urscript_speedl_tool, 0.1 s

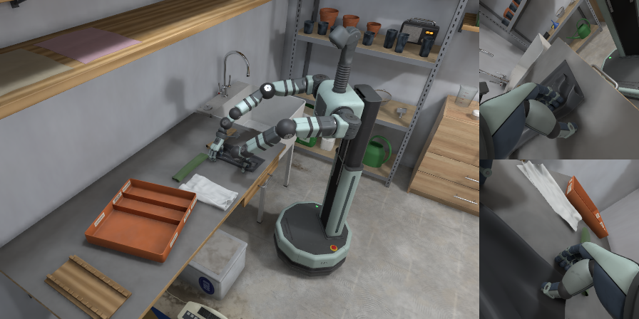R -90 1175 1492, 0 100 0, -59 0 -81, 44, tips 13 11 104, 18 67 105, 3 67 105, -11 68 102. L 66 1175 1399, 1 100 1, -34 1 -94, 44, tips 13 -11 105, 17 -67 105, 4 -67 105, -11 -68 102. Base. Camera 2039, 2 62 78, 100 -3 0

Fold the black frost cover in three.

speedl(in_tool([0.003, -0.013, 0.003, 0.00, 0.00, 0.00]), a=5) # right
rq_move(131) # right
set_thumb([-0.001, -0.048, -0.003]) # right
set_index([0.000, 0.018, 0.000]) # right
set_middle([0.000, 0.000, 0.000]) # right
set_ring([0.000, 0.045, 0.000]) # right
speedl(in_tool([0.005, -0.014, -0.007, 0.00, 0.00, 0.00]), a=5) # left
rq_move(133) # left
set_thumb([0.000, 0.056, 0.010]) # left
set_index([0.000, -0.026, 0.000]) # left
set_middle([0.000, 0.000, 0.000]) # left
set_ring([0.000, -0.048, 0.005]) # left
set_base([0.000, 0.000, 0.00])
